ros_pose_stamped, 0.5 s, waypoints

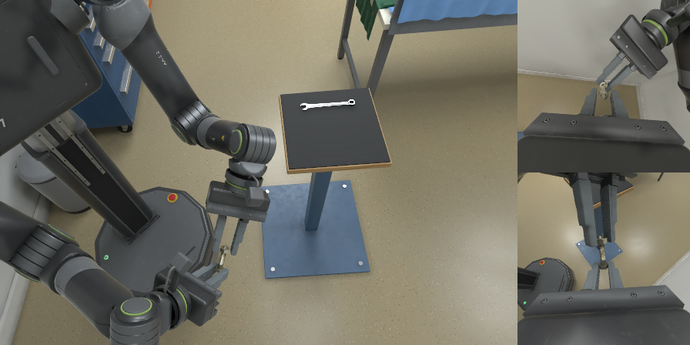R 548 31 157, -7 70 -71, 97 20 11, 16. L 534 74 193, 22 -69 -69, -73 -58 35, 25. Camera 751 -19 824, -38 35 -86, 74 67 -5
right_pose: {position: {x: 0.5476, y: 0.0312, z: 0.1570}, orientation: {x: -0.567, y: -0.732, z: -0.276, w: 0.258}}
right_gripper: {position: 0.0157}
left_pose: {position: {x: 0.5345, y: 0.0735, z: 0.1930}, orientation: {x: 0.855, y: -0.340, z: 0.248, w: 0.304}}
left_gripper: {position: 0.0250}

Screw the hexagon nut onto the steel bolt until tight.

right_pose: {position: {x: 0.5479, y: 0.0312, z: 0.1571}, orientation: {x: -0.567, y: -0.732, z: -0.275, w: 0.259}}
right_gripper: {position: 0.0003}
left_pose: {position: {x: 0.5349, y: 0.0741, z: 0.1930}, orientation: {x: 0.903, y: 0.177, z: 0.043, w: 0.390}}
